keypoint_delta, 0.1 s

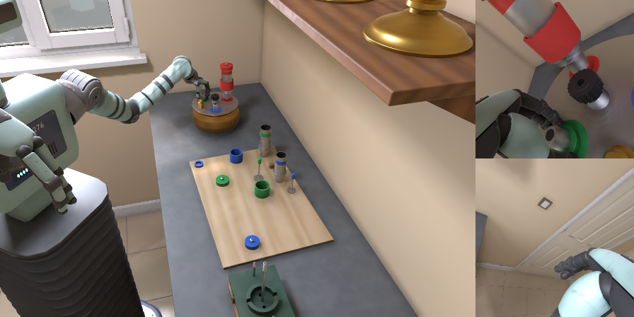R -237 288 312, 0 100 0, 91 0 -42, 81, tips 13 -10 103, 18 89 104, 3 90 105. L -155 794 1450, 0 100 -1, -60 0 -80, 28, tips 13 -18 104, 20 -59 105, 6 -59 105. Base. Camera 920, 0 62 79, 100 0 0

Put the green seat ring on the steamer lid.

R500500500500500500500500500 L500500500497500496503500504t500501500i500499500m500499500 B500500500
